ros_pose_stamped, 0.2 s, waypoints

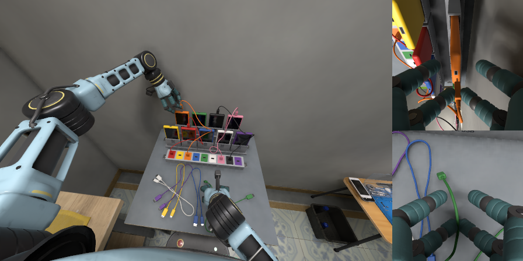R 302 -37 72, 50 5 -87, 10 -99 0, 22, tips 19 -19 131, 19 19 131, -19 7 128, -19 -6 128. L 622 166 227, 3 -45 -89, 100 0 3, 38, tips 19 27 131, 19 -27 131, -19 -9 130, -19 10 130. Base. Camera 131 11 618, 66 8 -75, 13 -99 0
right_pose: {position: {x: 0.3020, y: -0.0372, z: 0.0719}, orientation: {x: -0.965, y: -0.050, z: -0.257, w: 0.012}}
right_gripper: {position: 0.0218}
right_thumb: {thumb_x: 0.0186, thumb_y: -0.0188, thumb_z: 0.1312}
right_index: {index_x: 0.0186, index_y: 0.0192, index_z: 0.1308}
right_middle: {middle_x: -0.0186, middle_y: 0.0067, middle_z: 0.1285}
right_ring: {ring_x: -0.0186, ring_y: -0.0059, ring_z: 0.1285}
left_pose: {position: {x: 0.6225, y: 0.1655, z: 0.2268}, orientation: {x: 0.690, y: 0.685, z: -0.152, w: 0.176}}
left_gripper: {position: 0.0376}
left_thumb: {thumb_x: 0.0185, thumb_y: 0.0273, thumb_z: 0.1313}
left_index: {index_x: 0.0186, index_y: -0.0265, index_z: 0.1309}
left_middle: {middle_x: -0.0186, middle_y: -0.0088, middle_z: 0.1299}
left_ring: {ring_x: -0.0186, ring_y: 0.0097, ring_z: 0.1302}
base: {forward: 0.0000, left: 0.0000, turn_left: 0.000}

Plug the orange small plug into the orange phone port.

right_pose: {position: {x: 0.2998, y: -0.0513, z: 0.0643}, orientation: {x: -0.964, y: -0.062, z: -0.256, w: 0.017}}
right_gripper: {position: 0.0214}
right_index: {index_x: 0.0186, index_y: 0.0186, index_z: 0.1309}
right_middle: {middle_x: -0.0186, middle_y: -0.0014, middle_z: 0.1248}
right_ring: {ring_x: -0.0186, ring_y: 0.0020, ring_z: 0.1246}
left_pose: {position: {x: 0.6224, y: 0.1657, z: 0.2268}, orientation: {x: 0.690, y: 0.685, z: -0.152, w: 0.176}}
left_gripper: {position: 0.0377}
left_index: {index_x: 0.0186, index_y: -0.0271, index_z: 0.1309}
left_middle: {middle_x: -0.0186, middle_y: 0.0102, middle_z: 0.1201}
left_ring: {ring_x: -0.0186, ring_y: -0.0101, ring_z: 0.1200}
